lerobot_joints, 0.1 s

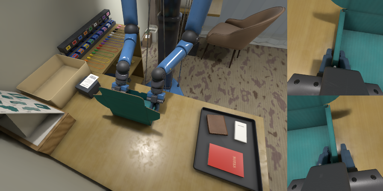R joints -13 4 84 -14 -56 15, 569 -147 847, 57 -8 -82, 0 -100 10, 29. L joints -20 7 81 -18 -58 24, 569 95 846, 56 7 -83, -1 -100 -9, 18. Torso joints 769. Base. Camera 927 215 1543, -53 -26 -81, -34 94 -8
{"right_j1.pos": -12.9, "right_j2.pos": 4.2, "right_j3.pos": 83.9, "right_j4.pos": -13.9, "right_j5.pos": -56.2, "right_j6.pos": 15.4, "right_grip.pos": 31, "left_j1.pos": -20.3, "left_j2.pos": 6.8, "left_j3.pos": 80.8, "left_j4.pos": -17.6, "left_j5.pos": -58.0, "left_j6.pos": 23.7, "left_grip.pos": 20, "t1.pos": 769.4, "forward.pos": 0.0, "left.pos": 0.0, "turn_left.pos": 0.0}

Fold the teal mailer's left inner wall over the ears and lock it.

{"right_j1.pos": -13.0, "right_j2.pos": 4.7, "right_j3.pos": 79.8, "right_j4.pos": -15.9, "right_j5.pos": -51.7, "right_j6.pos": 17.6, "right_grip.pos": 31, "left_j1.pos": -20.9, "left_j2.pos": 7.4, "left_j3.pos": 75.9, "left_j4.pos": -21.1, "left_j5.pos": -53.0, "left_j6.pos": 27.3, "left_grip.pos": 34, "t1.pos": 766.3, "forward.pos": 0.1, "left.pos": 0.0, "turn_left.pos": 0.0}
